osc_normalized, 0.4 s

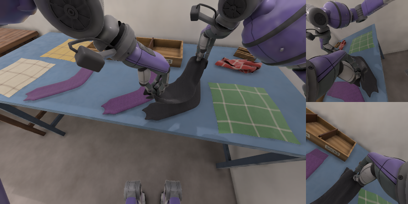R 578 -184 146, 0 0 -100, 97 -24 0, 0, tips 15 44 122, 21 58 126, 4 55 124, -12 52 122. L 401 -2 147, 0 0 -100, -32 95 0, 0, tips 17 -46 121, 22 -59 125, 4 -54 123, -12 -54 122. Base. Head 0 54. Camera 196 0 373, 59 0 -81, 0 -100 0

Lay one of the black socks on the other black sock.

[-0.043, -0.199, -0.154, 0.000, 0.000, 0.000, 1.00, 0.000, 0.000, 0.000, 0.000, 0.000, 0.000, 0.000, 0.000, 0.000, 0.000, 0.000, 0.000, -0.027, -0.193, -0.151, 0.000, 0.000, 0.000, 1.00, 0.000, 0.000, 0.000, 0.000, 0.000, 0.000, 0.000, 0.000, 0.000, 0.000, 0.000, 0.000, 0.000, 0.000, 0.000, 0.000, 0.000]
